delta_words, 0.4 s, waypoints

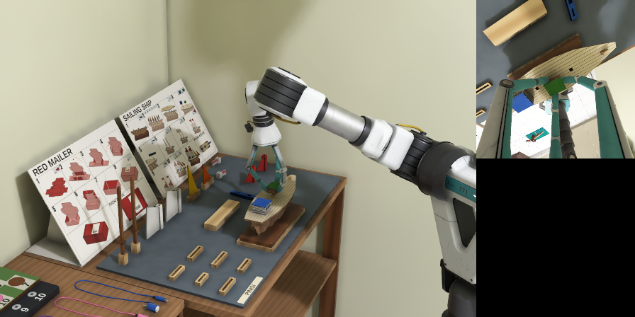R 114 973 1963, 17 99 1, 98 -17 12, 32, tips 0 -23 199, 19 11 199, -20 11 199. Base. Camera 1118, 0 41 91, 100 -1 0

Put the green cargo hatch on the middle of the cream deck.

R right 1 down 8 away 2 ccw 2 tipleft 2 close 15t500506498i494497498m507494498 B500500500
